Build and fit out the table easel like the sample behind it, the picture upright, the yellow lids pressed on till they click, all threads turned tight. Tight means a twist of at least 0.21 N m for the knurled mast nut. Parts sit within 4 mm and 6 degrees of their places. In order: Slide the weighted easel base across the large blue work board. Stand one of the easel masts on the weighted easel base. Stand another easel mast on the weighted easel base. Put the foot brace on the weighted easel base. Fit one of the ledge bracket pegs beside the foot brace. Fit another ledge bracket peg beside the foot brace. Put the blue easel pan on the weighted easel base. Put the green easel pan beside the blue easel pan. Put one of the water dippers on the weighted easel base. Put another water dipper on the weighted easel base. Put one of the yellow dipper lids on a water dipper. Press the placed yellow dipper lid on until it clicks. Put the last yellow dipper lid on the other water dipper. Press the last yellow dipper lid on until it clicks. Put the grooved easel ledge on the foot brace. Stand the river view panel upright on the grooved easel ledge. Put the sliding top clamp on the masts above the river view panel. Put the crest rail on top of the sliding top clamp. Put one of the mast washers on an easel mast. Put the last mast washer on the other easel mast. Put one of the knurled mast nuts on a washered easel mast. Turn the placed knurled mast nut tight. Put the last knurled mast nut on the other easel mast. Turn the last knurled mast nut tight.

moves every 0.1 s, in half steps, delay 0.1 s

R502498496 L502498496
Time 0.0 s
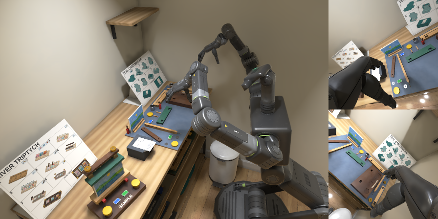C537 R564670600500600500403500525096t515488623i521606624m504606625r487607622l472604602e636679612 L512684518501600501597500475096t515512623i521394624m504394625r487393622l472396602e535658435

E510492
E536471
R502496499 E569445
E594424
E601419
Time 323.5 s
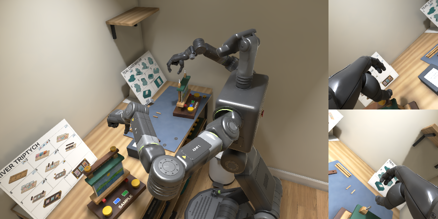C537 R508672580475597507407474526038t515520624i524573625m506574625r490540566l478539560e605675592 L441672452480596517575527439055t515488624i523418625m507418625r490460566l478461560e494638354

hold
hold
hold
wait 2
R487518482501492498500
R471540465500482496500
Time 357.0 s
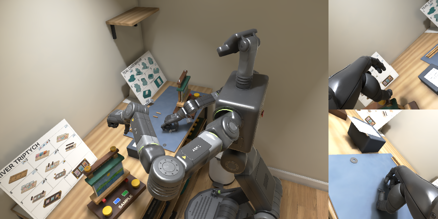C537 R493753530479598500402479497017t517525607i517569607m507544573r490541563l479539558e595711572 L440672451480596517575527439055t515488624i524418625m507418625r490460566l478461560e494638354

Rr500500502l500500501
hold
Rr500499501
Rr500499501
R501498503
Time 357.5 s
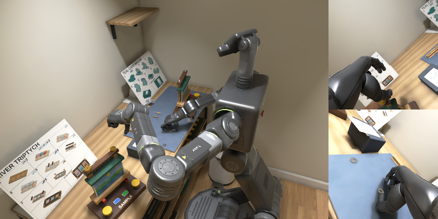C537 R493753530479598500402479497018t517523606i517570607m507543574r490541565l479539559e595711572 L440672451480596517575527439055t515488624i523418625m507418625r490460566l478461560e494638354

R501494503
R501490503498500499500
R500482500499500488500
R497476501500500478500
R494468499501500471500
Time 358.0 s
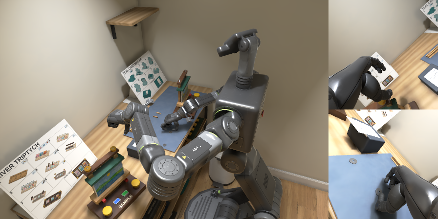C537 R494751531482598499402482497018t517523606i517570607m507543574r490540566l479539559e594710572 L441672451480596517575527439055t515488624i524418625m507418625r490460566l478461560e494638354

R495466502501500471500
R497476501501500480500
R502488501
hold
hold
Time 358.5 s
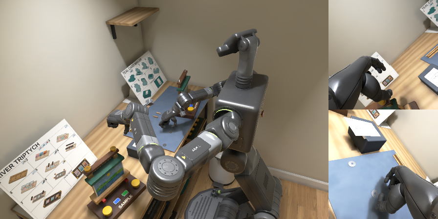C537 R493746530500600500400500497018t517523606i517570607m507543574r490540566l479539559e584706574 L440672451480596517575527439055t515488624i523418625m507418625r490460566l478461560e494638354

hold
R504492500500512500500
R509484500500524500500
R512482499500534500500
R513488500500536500500
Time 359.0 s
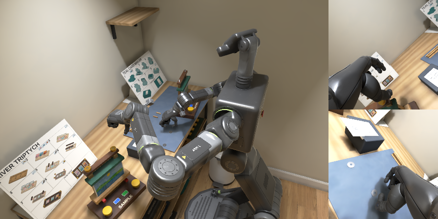C537 R494744530500600500400500504018t517523606i517570607m507543574r490540566l479539559e584707573 L440672452480596517575527439055t515488624i524418625m507418625r490460566l478461560e494638354

R512506499500528500500
R507522499500518500500
R504522500
R504510502
hold
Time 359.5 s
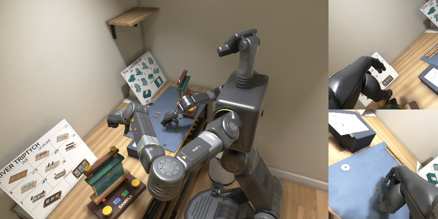C537 R496746530500600500403500525018t517523606i517570607m507543574r490540566l479539559e584712569 L440672451480596517575527439055t515488624i524418625m507418625r490460566l478461560e494638354

hold
hold
R500512500
R500526500
R500532500
R501530503499502502500
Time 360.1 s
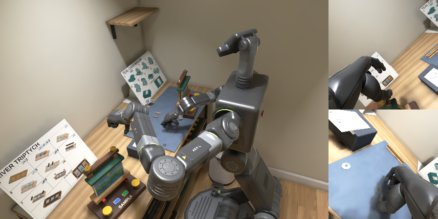C537 R496749530500600500403500525018t517523606i517570607m507543574r490540566l479539559e585712568 L440672451480596517575527439055t515488624i524418625m507418625r490460566l478461560e494638354

R501524503
R502520501
R500512500
R500508500
R502504501
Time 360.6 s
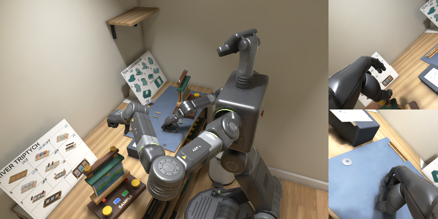C537 R496755530500600500403500526018t517523606i517570607m507543574r490540566l479539559e586714567 L440672451480596517575527439055t515488624i524418625m507418625r490460566l478461560e494638354

hold
hold
Rt500505500i500495500
hold
hold
Ri500496500
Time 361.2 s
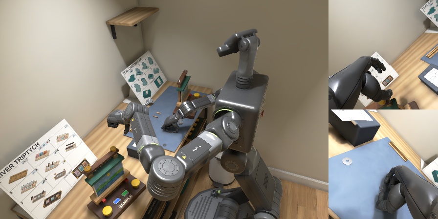C537 R496755530499600500403499526014t517527606i517567607m507543574r490540566l479539559e587714567 L440672451480596517575527439055t515488624i524418625m507418625r490460566l478461560e494638354

Rt500501500i500496500
Rt500502500i500496500
Rt500503500i500496500
Rt500504500i500496500
Rt500502500i500498500
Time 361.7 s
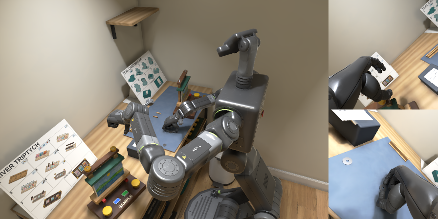C537 R496755530500600500403500526008t517530606i518562607m507543574r490540566l479539559e587714567 L440672451480596517575527439055t515488624i524418625m507418625r490460566l478461560e494638354

hold
Rt501503498i501497498m500500497r500500497l501500498
hold
Rt501504498i501495498m500500497r500500497l501500497
Rm500500497r500500497l501500497
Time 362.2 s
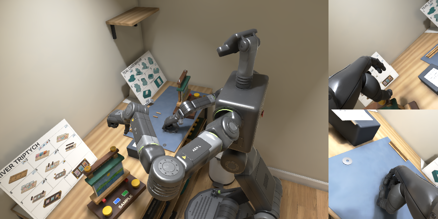C537 R496755530500600500403500526007t518530606i518563607m507543571r490540563l479539558e587714567 L440672451480596517575527439055t515488624i524418625m507418625r490460566l478461560e494638354

hold
Rm500500497r500500497l500500498
hold
R501496503m500500497r500501498l500501498
R501474507
R502444514e488478523
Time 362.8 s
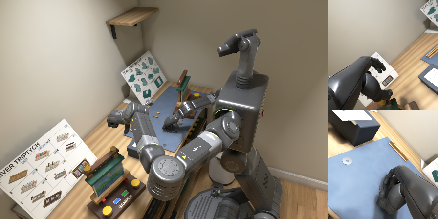C537 R496755530500600500403500526007t518530607i518562608m507543567r490540559l479539554e587714567 L440672451480596517575527439055t515488624i524418625m507418625r490460566l478461560e494638354

R504416536500498500500m500501498r499501499l500501499
R506402559498498499500
R508400576
R510400586496496500500
R510402590
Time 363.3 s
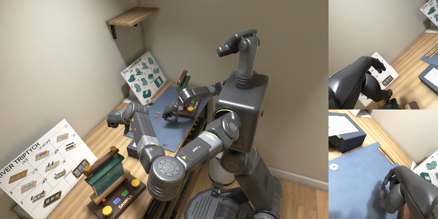C537 R497736540500600499403500525008t518530607i518562608m507544564r490542558l479541552e587705576 L440672451480596517575527439055t515488624i523418625m507418625r490460566l478461560e494638354

R512402591496496498500
R515402589497498496500
R517400590496500494500
R521398582497502489500
R527396574495504484500
